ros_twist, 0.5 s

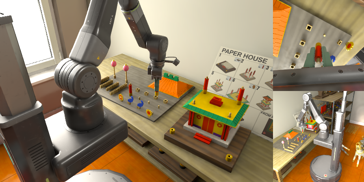R 458 -29 117, 0 0 -100, -82 -58 0, 15. Base. Camera -261 -605 651, 61 61 -52, 70 -72 -2

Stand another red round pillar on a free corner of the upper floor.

twist: {linear: {x: -0.020, y: -0.196, z: 0.134}, angular: {x: 0.00, y: 0.00, z: 0.00}}
gripper: {position: 0.011}
cmd_vel: {linear: {x: 0.000, y: 0.000}, angular: {z: 0.000}}
